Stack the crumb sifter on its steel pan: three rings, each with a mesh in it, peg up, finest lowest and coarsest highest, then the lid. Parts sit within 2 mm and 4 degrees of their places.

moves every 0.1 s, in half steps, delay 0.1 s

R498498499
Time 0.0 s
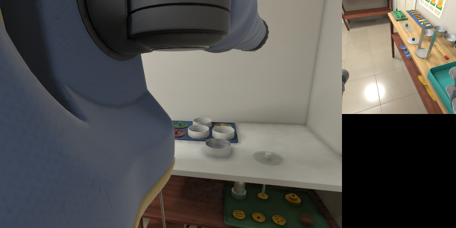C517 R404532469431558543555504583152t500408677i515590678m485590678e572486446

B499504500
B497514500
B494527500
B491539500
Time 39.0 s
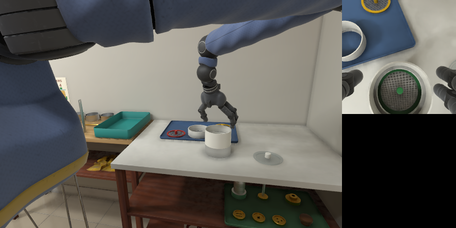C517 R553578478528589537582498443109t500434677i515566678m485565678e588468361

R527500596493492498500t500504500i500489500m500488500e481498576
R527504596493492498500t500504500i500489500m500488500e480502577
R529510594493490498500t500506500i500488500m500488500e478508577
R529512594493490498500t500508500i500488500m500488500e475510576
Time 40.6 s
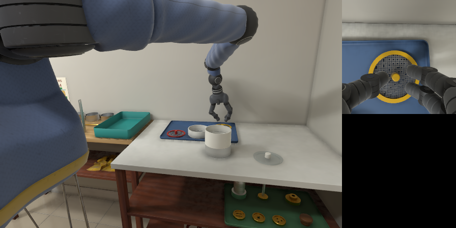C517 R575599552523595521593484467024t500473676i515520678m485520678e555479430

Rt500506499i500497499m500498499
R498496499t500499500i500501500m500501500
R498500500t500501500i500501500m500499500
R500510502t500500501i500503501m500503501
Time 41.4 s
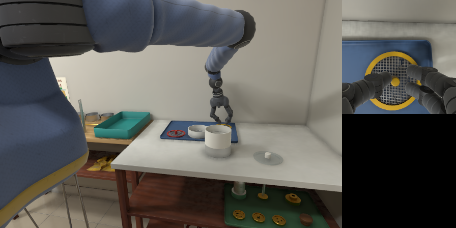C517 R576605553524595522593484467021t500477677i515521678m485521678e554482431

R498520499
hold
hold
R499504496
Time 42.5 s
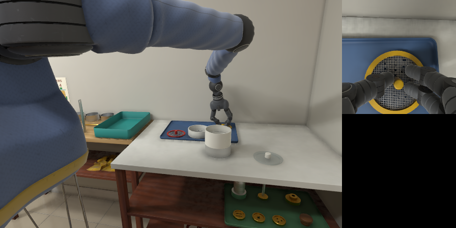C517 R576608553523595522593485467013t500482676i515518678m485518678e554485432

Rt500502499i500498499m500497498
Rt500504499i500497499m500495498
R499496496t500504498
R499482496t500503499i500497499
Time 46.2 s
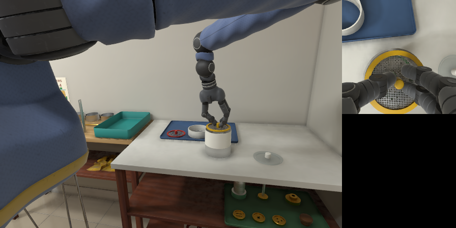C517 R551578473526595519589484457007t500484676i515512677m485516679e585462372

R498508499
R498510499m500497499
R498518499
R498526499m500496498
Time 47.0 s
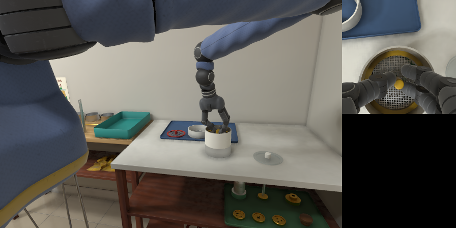C517 R551587473526595519589484457007t500484676i515512677m485515678e585467374

R496498499
R496496499
hold
Rt500501500m500498500
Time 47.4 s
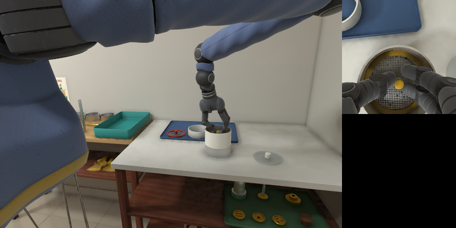C517 R551588473527595519589484457007t500484676i515512677m485515678e585467374

Rt500499500m500499500
Rt500498500i500502500m500501500
Rt500497500i500503500m500503500
Rt500497500i500504500m500504500
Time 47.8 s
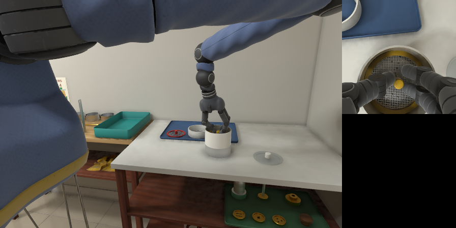C517 R551588473526595519589484457010t500482676i515513678m485516679e586467374

Rt500498500i500504500
Rm500501499
Ri500502500
R498490499
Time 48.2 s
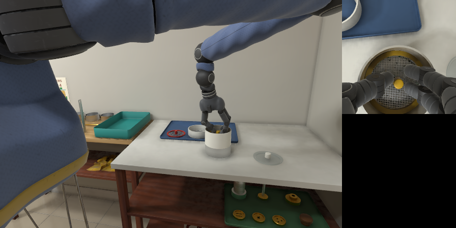C517 R551588473526595519589484457016t500480677i515517678m485519678e586467374

R498478499i500501501
R498468499e500484492
R498462500e499480494
R496462501
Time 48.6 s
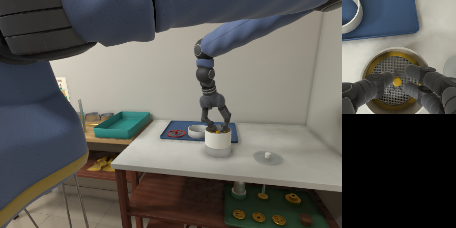C517 R551583473526594519589484457016t500480676i515519678m485519678e585465373

R496468499
R498480499
hold
hold
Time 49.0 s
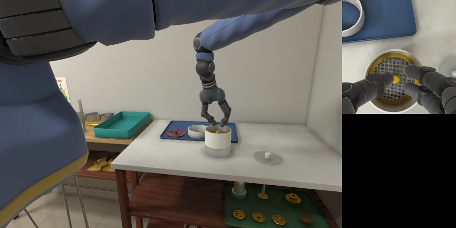C517 R551578473526595519589484457016t500480676i515519678m485519678e585462372

hold
R490494519502500501500t500491500i500508500m500508500
R483492541507500502500t500483500i500517500m500516500
R478494563509498502500t500476500i500524499m500523500
R476500578511498502500t500474500i500527500m500526500
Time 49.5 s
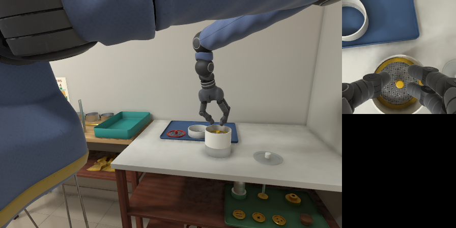C517 R550577477525594521589486456031t500472677i515526679m485526678e585462374

R472508581511498502500t500474500i500527500m500527500e486512551
R472514581513498501500t500474500i500527500m500528500e485514549
R474520580513498501500t500475500i500526500m500527500
R476528578513498501500i500518499
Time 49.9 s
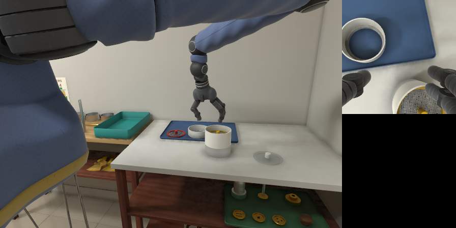C517 R544579495524593528590490457097t500439677i515559679m485559679e581464386

R475532576513496501500t500490499
R474536572513496503500
R477538565513498503500t500499500
R481540556513498501500
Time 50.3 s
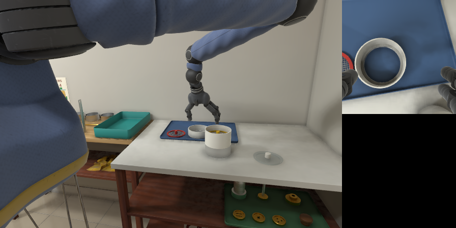C517 R539587513521591536591495458131t500422677i515576678m485576679e577470397

R485534541511498502500
R492524525508498500500
R494512510506500501500
hold
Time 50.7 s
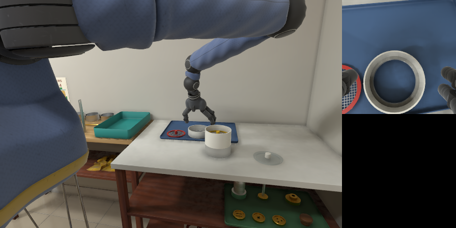C517 R536595523520589542591499459132t500422677i515576678m485576679e575477402

R498496499
hold
R498500499
R497512497e499504504
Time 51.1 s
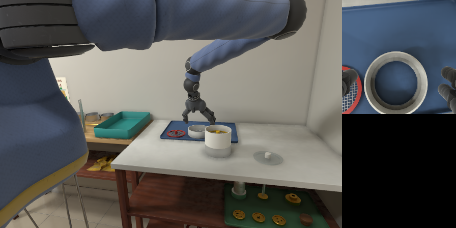C517 R536595523520588543591500458132t500422677i515576678m485576679e575478402

R495526497e497512505
R495536497
R497542497
R498536499
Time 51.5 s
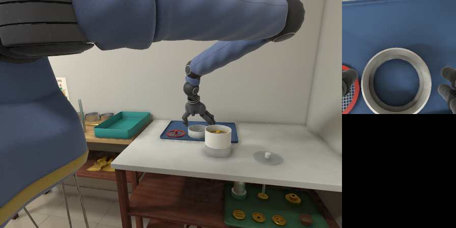C517 R535601523520588543591500459132t500422677i515576678m485576679e575480403

R498524500
R498512499
hold
hold
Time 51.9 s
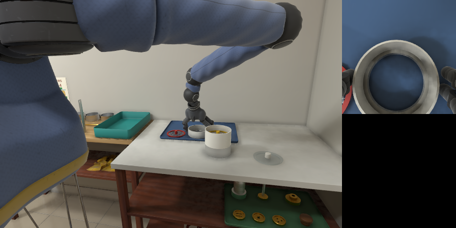C517 R535608523520588543591500458132t500422677i515576678m485576679e574484403

hold
Rt500505500i500496500m500497500
Rt500512500i500488500m500489500
Ri500488500
Rt500508500i500495500m500490500
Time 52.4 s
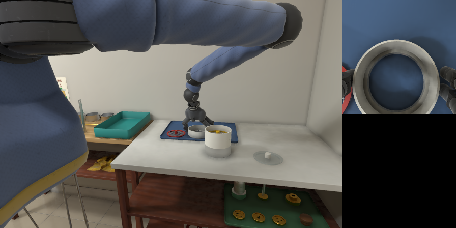C517 R535608522520588543591500459122t500427677i515572678m485572679e574484403

Rt500495500m500501500
Rt500499501i500496501m500499500
Rt500505501i500493501m500496500
Rt500508501i500492501m500493501
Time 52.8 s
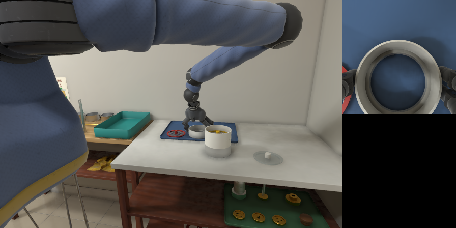C517 R535608522520588543591500459117t500428677i515567678m485568678e574484403

R498494499
R498482499t500511500i500489500m500491500
R498466499500502500500
R499444496500506500500m500492500
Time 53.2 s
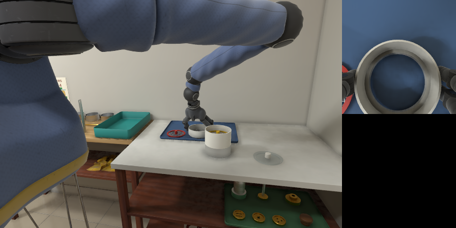C517 R535605522520588543591500458113t500429677i515565678m485565678e574483403

R500426492500508500500t500511501
R502414481500506498500
R505410470500506498500e509452477
R510414454498508500500e514454464
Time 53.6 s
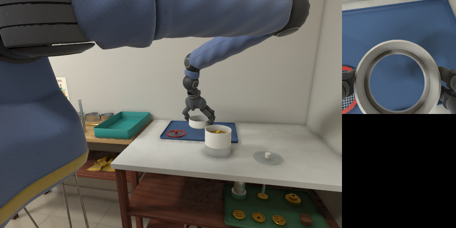C517 R536589519522588543589500454113t500429676i515565678m485565678e576476400

R515424441498508500500e519460450
R518434432500508500500
R520444423500508500500
R521456417498506500500
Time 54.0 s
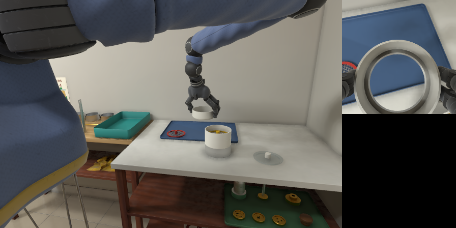C517 R540574506524588542586501449113t500429676i515565678m485565678e580466389

R522466412498506499500
R524474410498508499500
R524484410498508500500e521498415
R523490414498508500500e519500415
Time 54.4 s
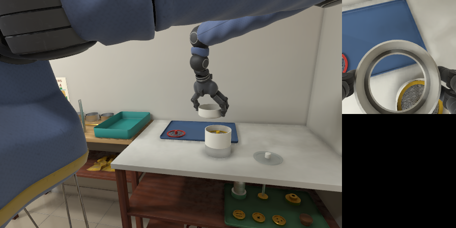C517 R546567487527588540583500444113t500429676i515565678m485565678e586463371

R520494421498508500500e514510429
R516498439498506499500e511508442
R509502459500504498500
R502500481
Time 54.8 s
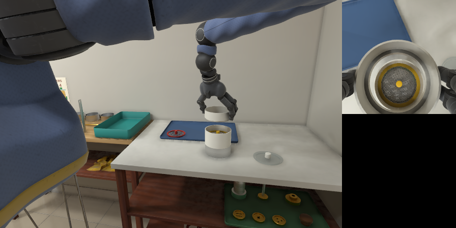C517 R551567471528588539581500441113t500429676i515565678m485565678e589463356

R499498494498502500500
hold
hold
hold
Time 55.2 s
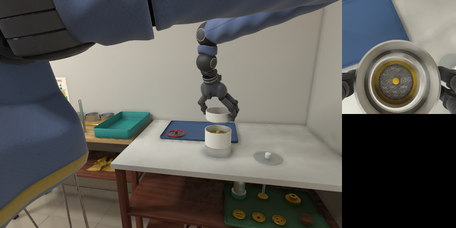C517 R552567470529588538580500440113t500429676i515565678m485565678e589464354

R496510501
R495524503
R494536501
R494542501
R496536499
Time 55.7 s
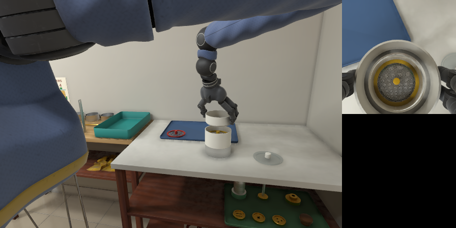C517 R551572470529588538580500440113t500429676i515565678m485565678e589466356

R498524499
R497518497
R498512499
R498504499
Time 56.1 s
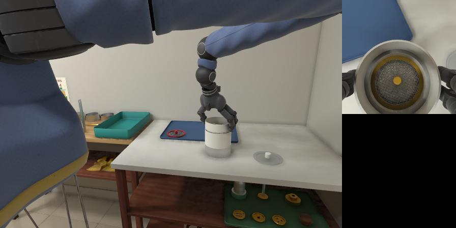C517 R551580470529588538580500440113t500429676i515565678m485565678e589470357

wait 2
Rt500509501i500493500m500495500
Rt500503500i500498500m500498500
R498498500t500499500i500501500m500501500
Rt500498500i500502500m500502500
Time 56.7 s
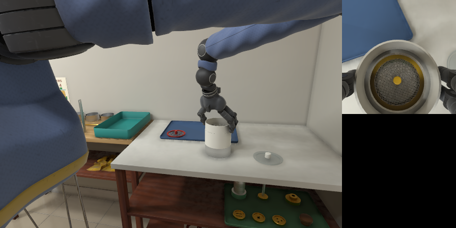C517 R551581470529588538580500440115t500428676i515566678m485566678e590471357

Rt500497500i500503500m500503500
R496496499t500496500i500504500m500504500
Rt500497500i500506500m500506500
Rt500499500
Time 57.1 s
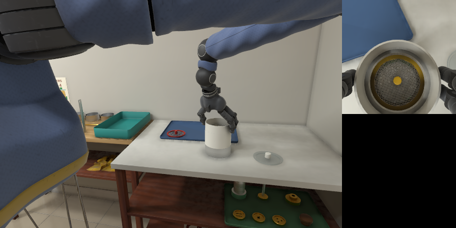C517 R551581471529588538580500440122t500424676i515569678m485569678e589471357

Rt500501500
Rm500501500
R498494499
R498484499e500488492
R498470499e500482490
R496458499
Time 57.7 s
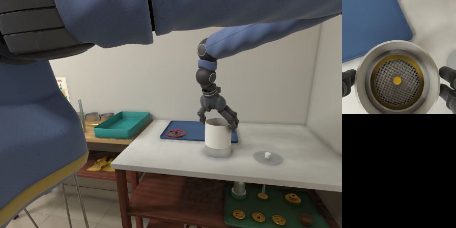C517 R551580470529588538580500440125t500425676i515573678m485573678e589469357

R496456499
R496460501
R498470499
R498484499
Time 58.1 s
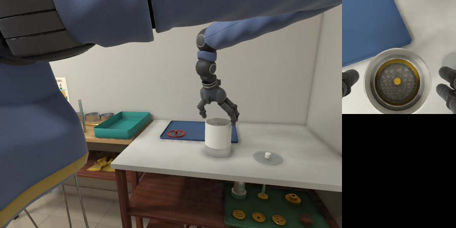C517 R551571470529588538580500440125t500425676i515573678m485573678e589466355

hold
R496496501
hold
R495496503t500505500i500495500m500496500
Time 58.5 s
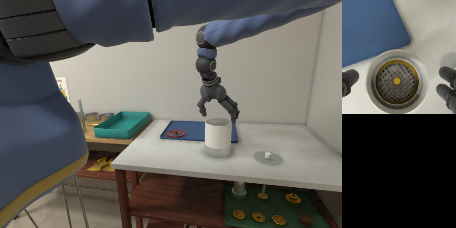C517 R551570470529588538580500440125t500425676i515573678m485573678e589465355

R484492518498494499500t500513500i500488500m500488500
R468488537495488497500i500487500m500488500
R452488557493486498500t500508500i500487500m500488500
R441492572491484498500t500504500i500487500m500488500e477484594
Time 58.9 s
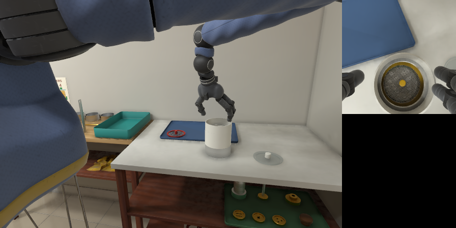C517 R548569475528588538583498444105t500435676i515563678m485563678e588464361

R437500579491482498500t500504500i500487500m500488500e473486599
R435508580491482498500t500506500i500488500m500488500e469496600
R438518575493482498500t500509500i500488500m500488500e467502592
R440524574494482499500t500509500i500488500m500488500
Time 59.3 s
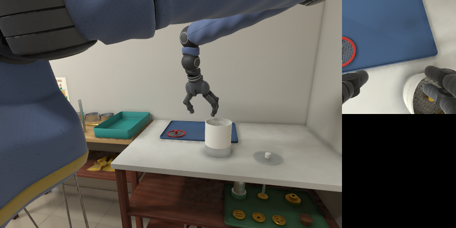C517 R534569492525591535589493455085t500441676i515548678m485550678e581460384

R441530572494484499500t500510500i500488500m500488500
R443538569493484498500t500512500i500488500m500488500
R445544569493482498500t500512500i500488500m500488500
R445548569493482498500t500512500i500488500m500488500
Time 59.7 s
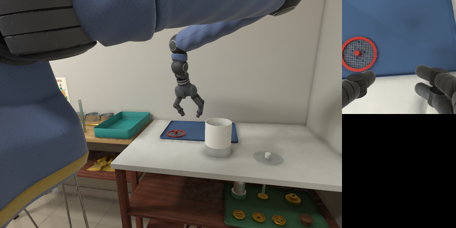C517 R521577508521592532594489467059t500453676i515533678m485535678e572463405

R448554564493482498500t500512500i500495500m500494500e454528575
R449556560493482498500t500511500i500495500m500495500e453532571
R453554554493482498500t500512500m500496500e457538562
R460550549494484499500t500501500m500497500e461538553
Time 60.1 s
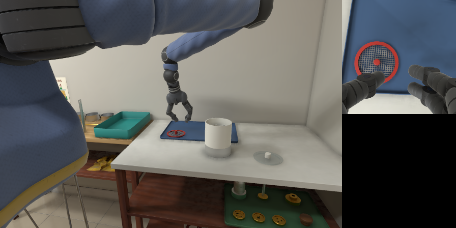C517 R510590523519594529597486482034t500468676i515524678m485525678e560469423

R472540536496488499500t500503499i500495499m500494499e470530538
R481526523498490499500t500501500i500499500m500499500e479522526
R488512509t500504499i500498499m500498499e489510513
Rt500501500i500502500m500501500e499508502
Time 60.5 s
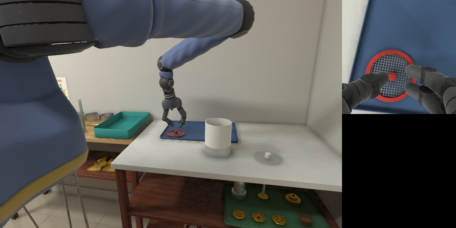C517 R503599531517595526599485492024t500473676i515520678m485520678e553474433

Ri500501500m500499500
Rt500502500i500498500m500498500
R498500500t500504499i500496499m500497499
R499508502i500497499
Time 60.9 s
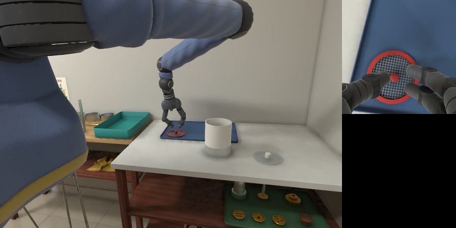C517 R503600531517595526599485493022t500475676i515520677m485520678e552474433

R499518504t500498501i500502501m500502501
R499526502t500499501i500504501m500504501
R498532500
R498528499
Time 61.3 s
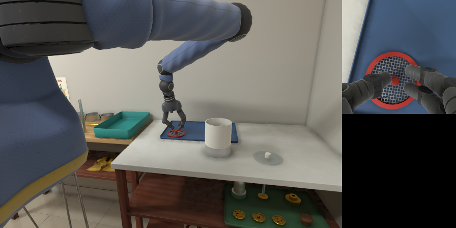C517 R503604532517595526599485493021t500476676i515519678m485520678e552477434

R498520499
R498508499
hold
Rt500499501
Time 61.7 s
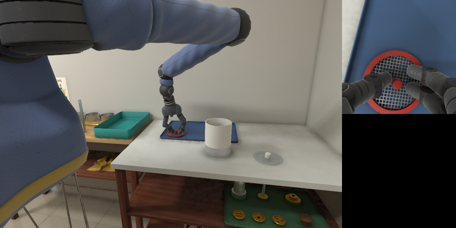C517 R503608532517595527599485493021t500478676i515521678m485522678e552480434

hold
hold
R499504496t500498502
R501506496
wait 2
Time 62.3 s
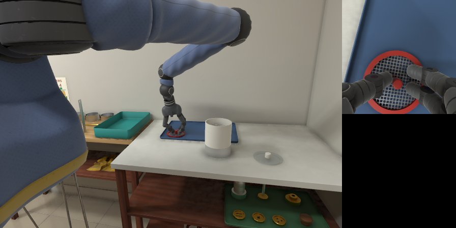C517 R503608532516595527599485493021t500478676i515521678m485522678e552480434

hold
Rt500504500i500496500m500495500
Rt500505500
Ri500496500m500495500
Rt500503500i500496500m500495500
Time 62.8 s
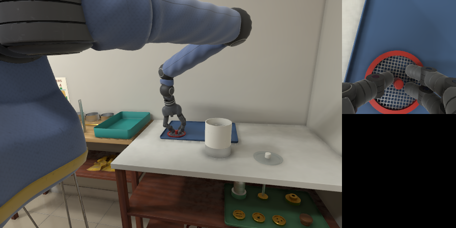C517 R503609532516595527599486493015t500482676i515519678m485519678e552480434

Rt500500499i500499500m500499499
Rt500502499i500498499m500497498
R498496499t500503499i500498499m500497498
R497482497500502498500
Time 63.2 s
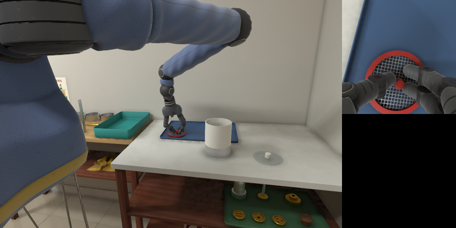C517 R503609532516595527599485493010t500484675i515516678m485517678e552480434

R501458494500506498500
R507434486500508500500t500501500m500498500
R516422473500508500500i500501500
R526420461500510500500t500500501
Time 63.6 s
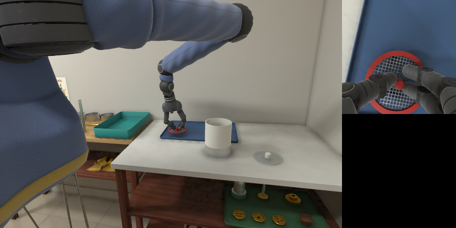C517 R504601531518595526598485489008t500485675i515515677m485517677e553476432

R534420455498510499500t500501500
R539424449498510499500e530450454
R538428445498510500500t500503499i500499500m500497499
R541432441498510500500
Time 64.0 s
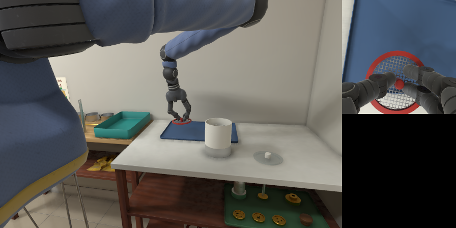C517 R512584521520595525597485482009t500484676i515515677m485517678e560465423

R545438438498510500500t500504499i500498500e529448442
R548442435500512498500m500496499e526438438
R548446433500512498500i500498500m500495499e529452433
R550452432498510500500t500504499m500494499e532472428
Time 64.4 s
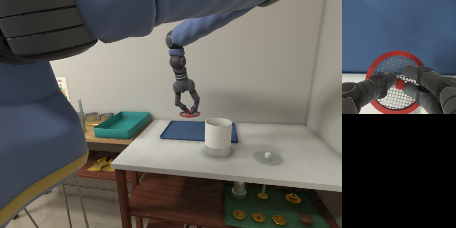C517 R522570508522595524595485474007t500485676i515514677m485517678e568453408

R553462430498510500500i500498499e529468425
R556470425498510500500m500494498e523458425
R554480425498510500500t500504498e525476424
R554492425498510499500e532504420
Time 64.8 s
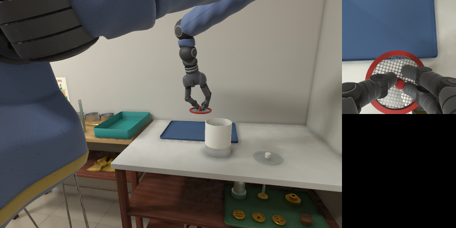C517 R535562492523595522593485467006t500486676i515512676m485516679e574444391

R554510427498510499500t500503499i500500501m500495499e532520427
R548522435500510500500t500502500i500501501m500496499e527524434
R537526448500510500500
R525524465498508499500t500502499
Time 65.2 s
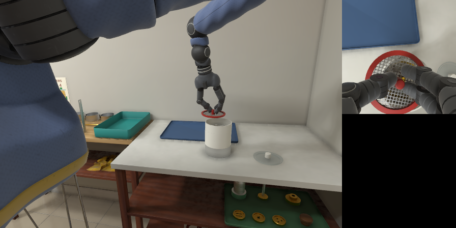C517 R547564476524595520590485460006t500485676i515512677m485517679e581446374

R512514481
R501504494
Rt500502499i500501500m500497499
hold
